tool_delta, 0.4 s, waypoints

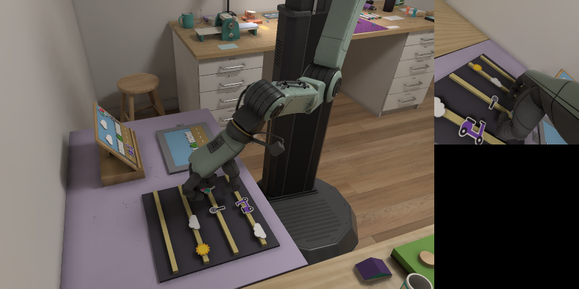R -16 552 548, -1 100 1, -95 -1 -31, 24, tips 23 26 129, 22 86 130, 8 52 89, -13 48 80. Base. Camera 577, 0 59 81, 100 1 0

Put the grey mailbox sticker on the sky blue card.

R529499517502501499499t500501500i500500500m500500500r500500500 B500500500
